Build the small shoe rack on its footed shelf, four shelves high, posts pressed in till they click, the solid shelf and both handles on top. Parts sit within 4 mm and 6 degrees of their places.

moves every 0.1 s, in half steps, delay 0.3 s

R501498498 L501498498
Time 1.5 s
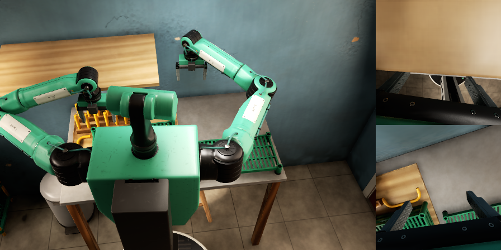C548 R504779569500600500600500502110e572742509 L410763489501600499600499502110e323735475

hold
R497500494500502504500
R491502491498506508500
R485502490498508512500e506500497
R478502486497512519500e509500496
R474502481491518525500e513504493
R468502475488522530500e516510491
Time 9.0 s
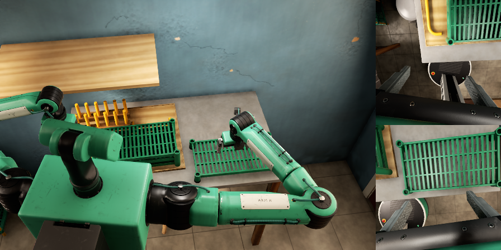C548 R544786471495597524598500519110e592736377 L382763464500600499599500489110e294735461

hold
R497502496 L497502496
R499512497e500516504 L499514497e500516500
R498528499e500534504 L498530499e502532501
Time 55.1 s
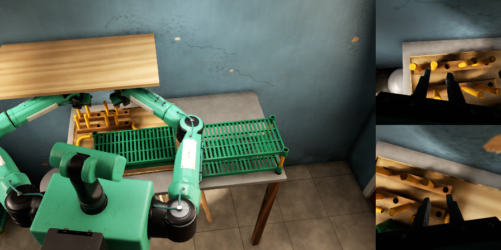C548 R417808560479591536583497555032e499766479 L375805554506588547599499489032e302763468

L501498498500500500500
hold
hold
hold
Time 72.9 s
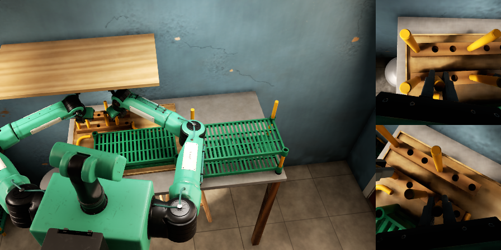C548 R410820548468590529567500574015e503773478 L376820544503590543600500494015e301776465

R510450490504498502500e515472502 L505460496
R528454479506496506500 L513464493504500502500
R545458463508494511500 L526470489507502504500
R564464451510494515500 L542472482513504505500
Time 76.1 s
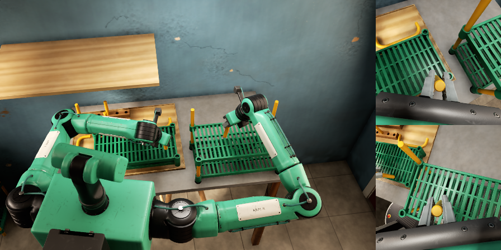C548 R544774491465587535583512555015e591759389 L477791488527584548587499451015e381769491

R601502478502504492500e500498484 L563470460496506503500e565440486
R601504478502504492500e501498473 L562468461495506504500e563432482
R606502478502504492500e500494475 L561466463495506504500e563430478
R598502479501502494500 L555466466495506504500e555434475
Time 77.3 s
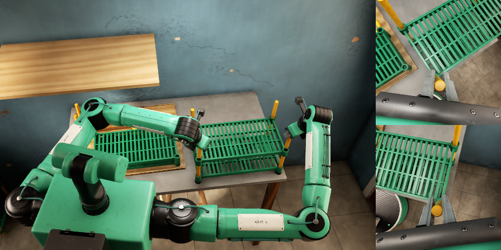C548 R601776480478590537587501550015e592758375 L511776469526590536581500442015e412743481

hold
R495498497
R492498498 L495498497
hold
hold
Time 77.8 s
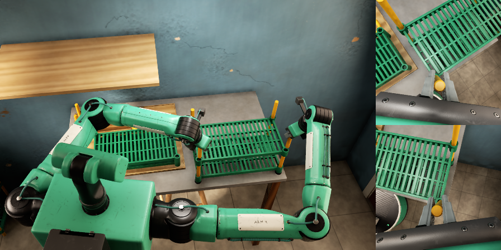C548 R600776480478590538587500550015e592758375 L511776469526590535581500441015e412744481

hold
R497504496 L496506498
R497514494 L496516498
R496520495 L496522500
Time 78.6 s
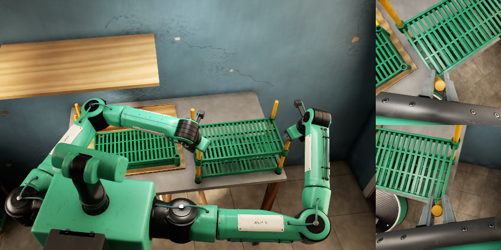C548 R600781480478590538587500550015e592757373 L511781469526590536581500442015e412746481

hold
hold
R498518499 L500520500
R498526499 L498526499
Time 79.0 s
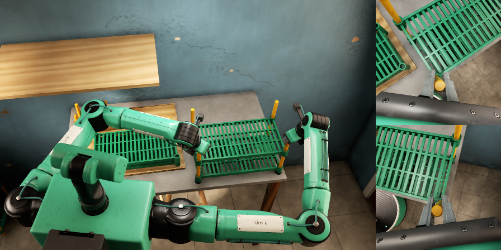C548 R600784480478590538587500550015e592757371 L511783469526590536581500442015e411747482

R498526499 L500528500
R499526502
hold
hold
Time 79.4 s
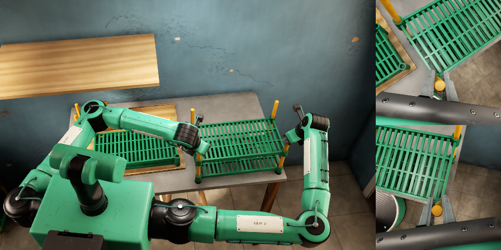C548 R600784479478589539587499550015e592757371 L510783468526589536581500442015e412747482

L499528502
R499524502496500500517 L499526502499500502517
R499512502 L499514502
R498484504500500500500 L501494503
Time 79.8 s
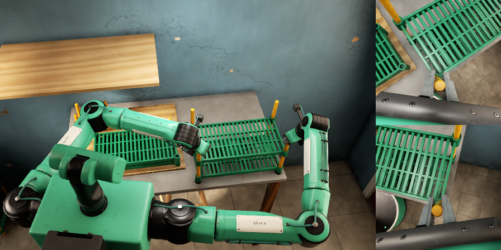C548 R600784479478589539587499550015e592757371 L510784469526589536581500442015e412747482

R494470494 L496474495
R492480489 L491482491
R502484488 L488480484
R509478484 L484468480
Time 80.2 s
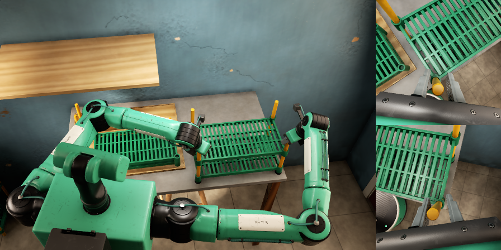C548 R600785481478590538587500550032e592758372 L511784470525590536581500442032e411748482

R513468477 L475454466e494454494
R513462473 L471442454e491436491
R510464474 L475438443499498502500e499424481
R507474479 L485446439e509432475
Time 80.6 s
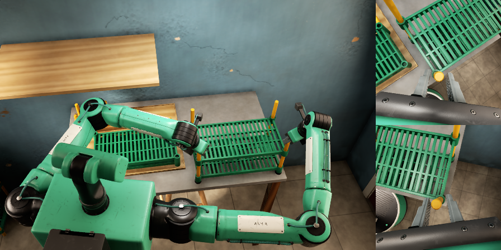C548 R602780477478590538587500550032e591757370 L508778465526590536581500441032e410741481

R504486489 L496460445e513452477
L500474459498502499500e511462481
L498486478
hold
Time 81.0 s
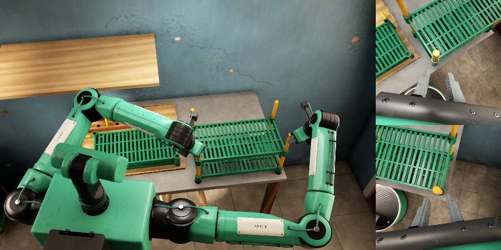C548 R604775473478590538587500550032e591757369 L504767454525590536581501442032e410729478

hold
L498498499
hold
R499490497e500498504 L499490497e504492497
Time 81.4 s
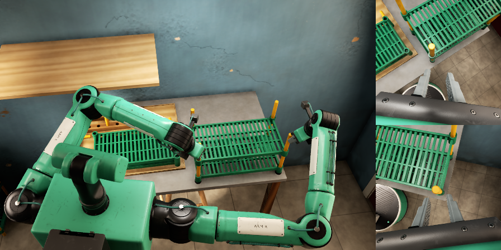C548 R604775473478590538587500550032e591756369 L504764450526590535581500441032e411724476

R498476499e500484504 L496478498e504478497
R496462498e500466504 L496464498e503466499
R495452497e500458504 L496452498e504458497
R497444496e501460507 L496446498e504456497
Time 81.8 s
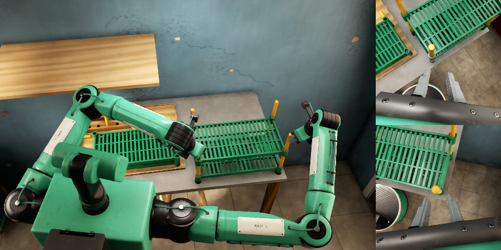C548 R604772473478590538587500550032e591755369 L505762450525590535581500441032e411722475

R499450497e501460507 L496452498e504458497
R498454499e500460504 L498456499e505460498
R496458498e500460504 L499458497e505462498
R496458498e501460503 L497460496e505462498
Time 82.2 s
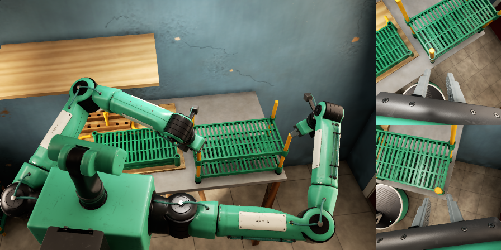C548 R604762473478590538587500550032e591746369 L504751450526590535581500441032e411712475

R498458499e501458503 L496460498e503462499
R498456499e500458504 L496458498e503462499
R496460498e501462503 L496460498e504464500
R496462498e499462502 L496464498e504464500
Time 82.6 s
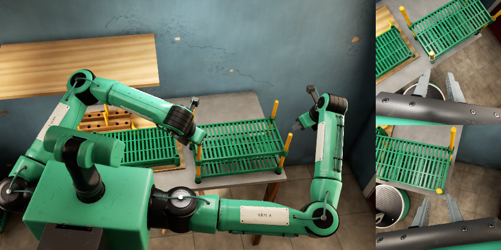C548 R604753473478590538587500550032e591737369 L505742450526590535581500441032e411703475

R496470498e499460497 L496472498e504468500
R497484496e500474500 L496484498
hold
R498496499
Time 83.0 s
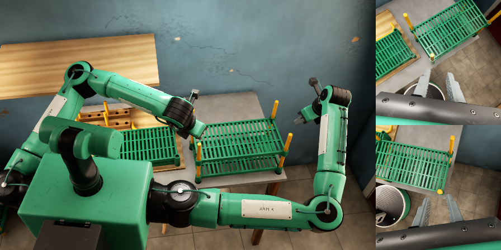C548 R604746473478590538587500550032e591731369 L505735450526590535581500441032e411696475

hold
hold
hold
L497498496 B501494508
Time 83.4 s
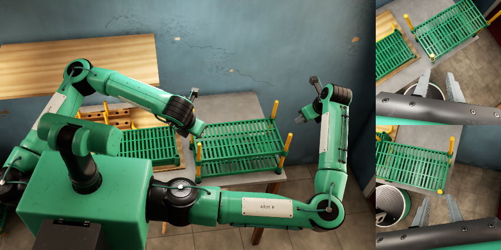C548 R604745473478590538587500550032e591727369 L505735450526590535581500441032e411694476

B503482523
B505469540
B507461550
B508457555
B508459553
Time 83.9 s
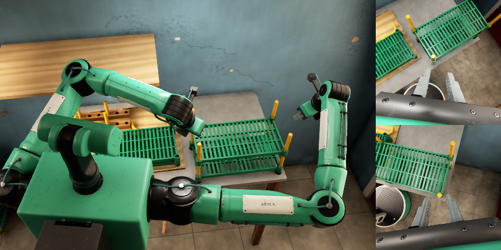C548 R603744481477590537584499554032e598727380 L505734453524590536584499445032e411694475

B506467543
B504480526
hold
hold
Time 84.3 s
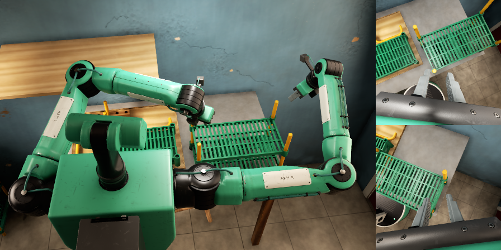C548 R603746510471590532575500567032e612727408 L510735467518590539591500459032e412694473

hold
R501500498
hold
hold
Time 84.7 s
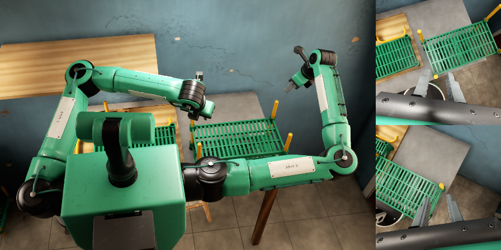C548 R600744515470590532573500569032e613727411 L509734469517590540592500462032e412694473

hold
hold
hold
hold
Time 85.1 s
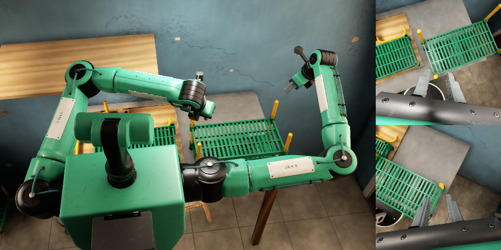C548 R601745515470590531573500569032e613727411 L510735470517590540592500462032e412694473

R481506494498500499512 L482508499500500500512
R460514489497500496500 L463520498499502502500
R438522484497498494500 L441528499
R423526478495498493500 L425536500501502503500
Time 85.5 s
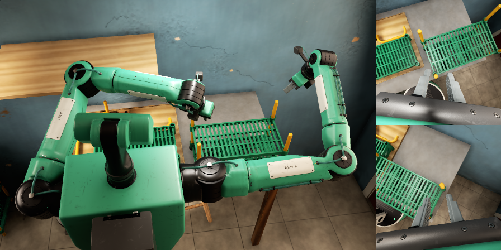C548 R601745515470590532573500569032e613727410 L509735470517590540592500462032e411694473

R411532476495498493500 L415544501501504503500
R406536476493498492500 L410546501500504504500
R406536476493498492500 L409548500
R404536475492498493500 L409550500500502504500
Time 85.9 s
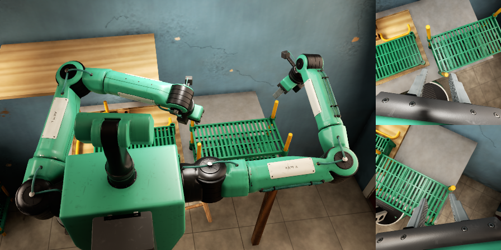C548 R586751512474592528572499569044e613727408 L496742470516590540592501460044e397698477

R404536475493498492500 L410550501500504504500
R404536475493498492500 L410548501500504504500e416538499
R404534475493498492500 L409548500498504504500
R404534475493498492500 L408550502498502504500
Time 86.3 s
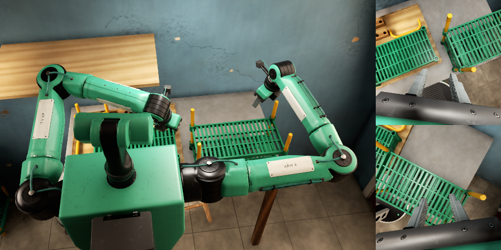C548 R566760507480595523571498570044e613728413 L477753471515591540591504458044e379704478

R404534475493498492500 L410550501498502504500
R404534475491498491500e478514577 L411552499497504505500
R404534475492498489500 L413554500494506506500
R404534475492498489500 L416558499493506505500
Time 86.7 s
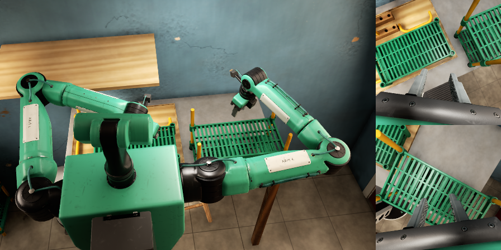C548 R545768502487597518570497571044e610731424 L457765472514591539589505456044e359713476

R404538475492498489500 L416562499491506504500
R404538475492498489500 L419564498489506503500
R407540474492498489500 L419566498489506503500
R412544474490498490500e428528593 L421564498489506503500
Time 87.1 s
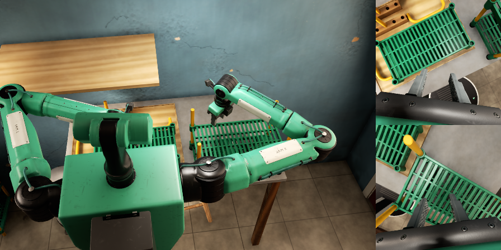C548 R527775498493599512569496572044e605734438 L441776472512593535588507452044e344719470

R413552472490498490500e424530588 L421564498489506503500
R418558475491496488500 L420566499489506503500
R429570475488494489500 L419568498489506503500
R446578477485492490500 L421564498489506503500
